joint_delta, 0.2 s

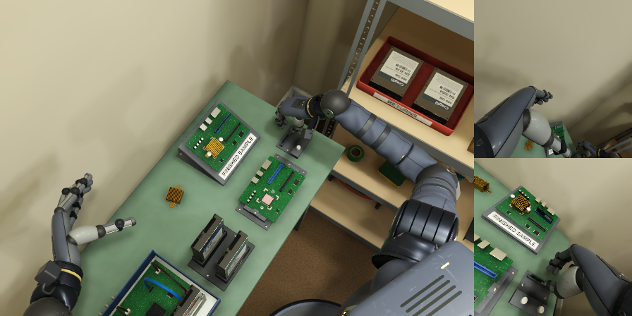R joints -14 46 24 104 49 -66 -1, 441 -511 81, 0 0 -100, 100 -10 0, 14, tips 15 32 125, 24 61 126, 6 61 126, -10 40 66, -21 39 59. L joints 67 30 -38 92 -89 56 -121, 592 10 481, -22 -92 -31, -97 24 0, 96, tips 15 12 123, 21 -106 124, 4 -106 125, -13 -107 122, -28 -104 102. Torso joints 741. Camera 251 147 1251, 21 -38 -90, -88 -48 0

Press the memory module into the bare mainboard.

R497481482461491544472499t500500500i500500500m500500500r500500500l500500500
